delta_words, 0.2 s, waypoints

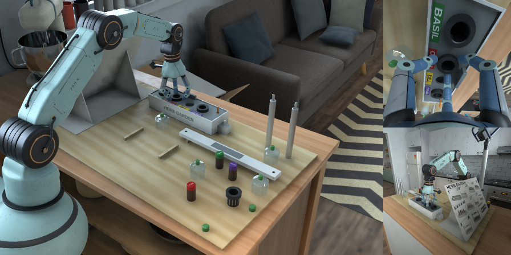R -63 808 1479, 7 100 -2, 83 -5 56, 47, tips 0 -30 146, 28 16 146, -27 16 146. Base. Camera 889, 0 54 84, 100 0 0

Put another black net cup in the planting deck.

R right 0 open 4t500498500i501501500m499501500
